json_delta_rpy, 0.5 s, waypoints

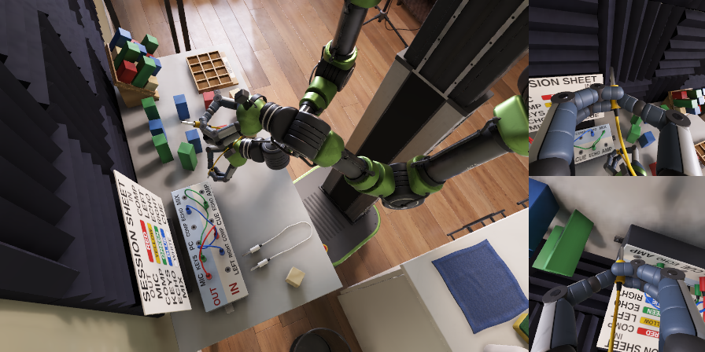R 499 -245 876, 69 -23 -68, 2 95 -31, 0, tips 0 -9 129, 12 2 127, -12 13 132. L 519 -203 1190, 80 -53 -27, -55 -84 3, 0, tips 0 9 129, 12 -1 127, -12 -13 131. Base. Camera 679 177 1747, -32 -32 -89, -80 60 7

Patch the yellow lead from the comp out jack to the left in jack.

{"right": {"position": {"x": 57.9, "y": 15.6, "z": 67.6}, "rotation": {"roll": 9.0, "pitch": 6.0, "yaw": 17.3}, "thumb": {"thumb_x": 0.0, "thumb_y": 6.7, "thumb_z": -3.7}, "index": {"index_x": 0.0, "index_y": 0.1, "index_z": 0.0}, "middle": {"middle_x": 0.0, "middle_y": -15.3, "middle_z": -9.6}}, "left": {"position": {"x": 28.8, "y": 71.6, "z": -57.7}, "rotation": {"roll": -7.8, "pitch": 33.2, "yaw": 8.8}, "thumb": {"thumb_x": 0.0, "thumb_y": -5.0, "thumb_z": -2.0}, "index": {"index_x": 0.0, "index_y": 0.7, "index_z": -0.4}, "middle": {"middle_x": 0.0, "middle_y": 15.7, "middle_z": -11.6}}}
